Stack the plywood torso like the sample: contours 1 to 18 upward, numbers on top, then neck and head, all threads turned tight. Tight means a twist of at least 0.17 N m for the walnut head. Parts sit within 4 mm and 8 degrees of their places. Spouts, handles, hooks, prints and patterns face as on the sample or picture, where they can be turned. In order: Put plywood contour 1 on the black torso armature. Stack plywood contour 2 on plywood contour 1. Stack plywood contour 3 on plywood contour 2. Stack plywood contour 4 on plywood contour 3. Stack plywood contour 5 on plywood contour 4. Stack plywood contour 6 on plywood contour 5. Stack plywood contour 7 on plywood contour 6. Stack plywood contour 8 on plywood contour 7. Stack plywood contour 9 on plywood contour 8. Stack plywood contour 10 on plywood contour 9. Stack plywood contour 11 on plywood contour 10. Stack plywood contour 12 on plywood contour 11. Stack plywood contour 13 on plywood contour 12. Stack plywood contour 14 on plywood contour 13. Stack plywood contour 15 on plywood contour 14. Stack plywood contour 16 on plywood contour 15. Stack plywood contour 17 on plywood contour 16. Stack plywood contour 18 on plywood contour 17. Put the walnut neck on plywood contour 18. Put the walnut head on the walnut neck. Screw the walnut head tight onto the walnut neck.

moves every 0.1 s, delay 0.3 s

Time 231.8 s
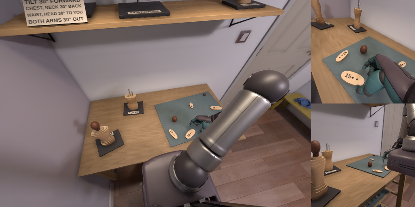C552 R571687338466589470433500575034t515513625i515580625m506544574r490540566l479539560e584562310

R491514491e503508506
R488520489e506512507
R489522490
R491521492
R494518495500500500500t500506500i500494500
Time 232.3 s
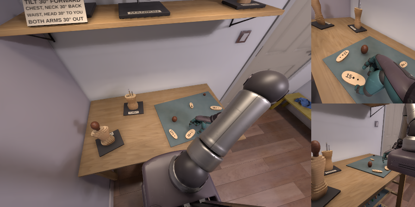C552 R570689336466589470433500575034t515513625i515580625m506544574r490540566l479539560e585564311

R496514497t500502500i500498500
R499510498t501508499i501493499m500500499r500500499l500500499
Rt500505500i500495500m500500499r501500500l501500500
R500503499m499500500r500500501
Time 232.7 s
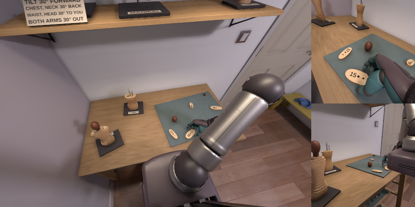C552 R567695334466589470433500575033t515514625i515580626m506544574r490540566l479539560e587568312

Rt499500500i499500500m500500501r500500501
Rt500507499i501493499m500500499r500500499l500500499
Rt500513497i501487497m501500497r500500497l500500497
R499500499t500517497i502484497
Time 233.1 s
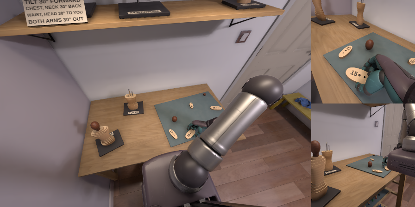C552 R567698334466589470433500575025t516519625i515574626m506544574r491540566l479539559e588569313

R499496499m500500497r500500497l501500497
R499491499t500518496i502484496m500500497r500500497l501501497
R499482499t500515497i501486497m500500497r500500497
R500476499t500509499i500491499m500500497r500500497l500500498
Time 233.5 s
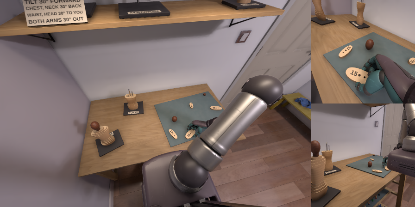C552 R567698334466589470433500575023t516520624i516572625m507544571r490540564l479539557e588570313

R500480499t500507499i500493499m500500497r500500497l500500498
Rm500500497l500500498
Rm500500497r499501498
Rm500501498l500501499
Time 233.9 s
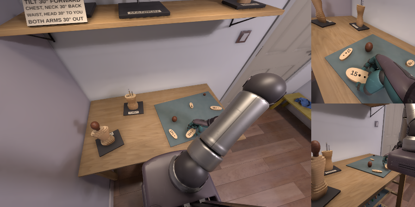C552 R567693334466589470434500575023t515520624i515573625m507544568r491540560l479540554e586566311

R499499499
Rm500501499r500501499
R499498500
R497492501
R493483504r500501499l500501500
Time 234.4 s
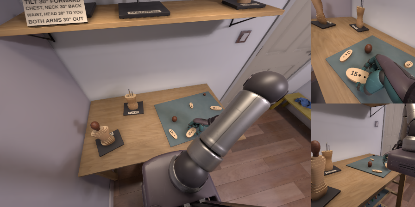C552 R567691334466589470433500575024t515520624i515573625m507545564r490541558l479541552e585564310

R482472511500502500500
R471463519500504500500
R460460525500506500500
R454460529499507501500
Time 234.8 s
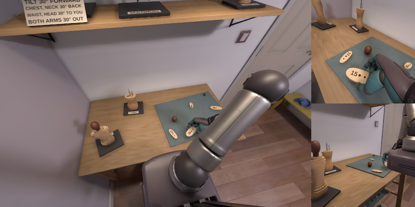C552 R566688335466589470434500575024t514520624i515573625m507545564r490542557l478541552e584562310

R450463531499508501500
R449466533500509501500
R447468533500510501500
R447469534500511501500
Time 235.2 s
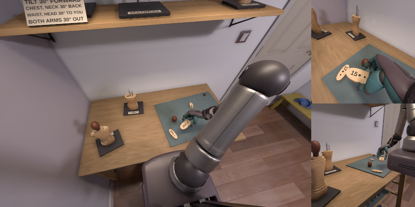C552 R552674344464589472439500579024t514520624i515573625m507545564r490542557l478542552e571551306

R447470534500511501500
R447471535500511501500
R446472534500511501500
R446472534500512501500
